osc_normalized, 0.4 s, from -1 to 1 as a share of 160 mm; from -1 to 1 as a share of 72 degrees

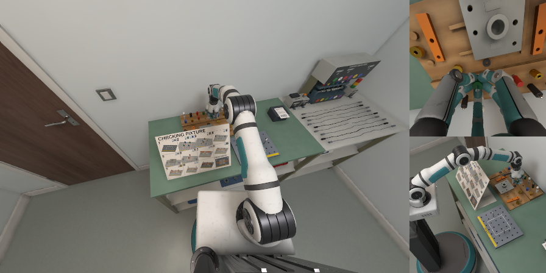R 770 132 87, 7 1 -100, 79 61 6, 13, tips 0 -15 146, 14 -5 145, 8 12 145, -9 12 145, -14 -5 145. Base. Camera 18 189 860, 59 0 -81, 0 -100 0

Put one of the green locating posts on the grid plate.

[-0.345, -0.491, 0.072, 0.002, 0.006, -0.148, 1.00, 0.000, 0.000, 0.000, 0.000, 0.000, 0.000, 0.000, 0.000, 0.000, 0.000, 0.000, 0.000, 0.000, 0.000, 0.000, 0.000, 0.000, 0.000]
